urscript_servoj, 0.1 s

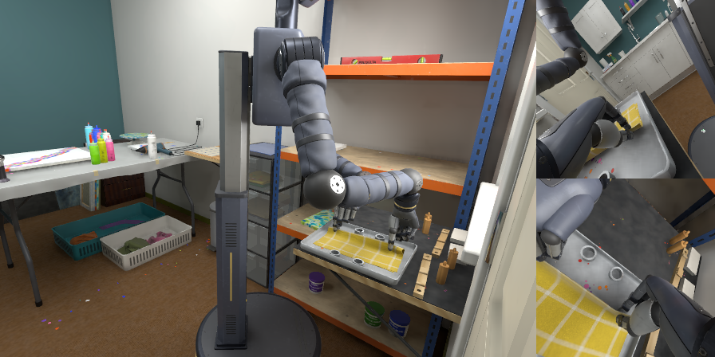R joints 6 32 -29 100 35 -77 -21, 392 -223 27, -26 -30 -92, 59 70 -40, 0, tips 15 32 124, 18 46 124, 7 45 63, -10 43 56, -22 42 51. L joints 24 10 -66 74 91 -69 -95, 252 -104 29, -27 -32 -91, 59 69 -41, 0, tips 15 -42 125, 16 -56 126, 6 -45 63, -10 -43 56, -22 -42 51. Torso joints 831. Base. Camera -49 -1012 482, 6 95 -29, 100 -5 4
servoj([0.1048, 0.5512, -0.5006, 1.7416, 0.6158, -1.3405, -0.3600]) # right
rq_move(255) # right
set_thumb([0.015, 0.032, 0.124]) # right
set_index([0.018, 0.046, 0.124]) # right
set_middle([0.007, 0.045, 0.063]) # right
set_ring([-0.010, 0.043, 0.056]) # right
set_little([-0.022, 0.042, 0.051]) # right
servoj([0.4139, 0.1781, -1.1605, 1.2894, 1.5872, -1.1967, -1.6538]) # left
rq_move(255) # left
set_thumb([0.015, -0.042, 0.125]) # left
set_index([0.016, -0.056, 0.126]) # left
set_middle([0.006, -0.045, 0.063]) # left
set_ring([-0.010, -0.043, 0.056]) # left
set_little([-0.022, -0.042, 0.051]) # left
set_torso([0.831])
set_base([0.000, 0.000, 0.0000])

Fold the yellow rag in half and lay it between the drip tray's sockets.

servoj([0.1077, 0.5495, -0.5009, 1.7418, 0.6163, -1.3434, -0.3593]) # right
set_thumb([0.016, 0.041, 0.122]) # right
set_index([0.018, 0.044, 0.123]) # right
set_middle([0.007, 0.045, 0.064]) # right
set_ring([-0.010, 0.043, 0.057]) # right
set_little([-0.021, 0.041, 0.051]) # right
servoj([0.4163, 0.1817, -1.1599, 1.2970, 1.5869, -1.1990, -1.6474]) # left
rq_move(253) # left
set_thumb([0.015, -0.050, 0.122]) # left
set_index([0.017, -0.050, 0.123]) # left
set_ring([-0.010, -0.042, 0.057]) # left
set_little([-0.022, -0.041, 0.052]) # left
set_base([0.000, 0.000, 0.0003])
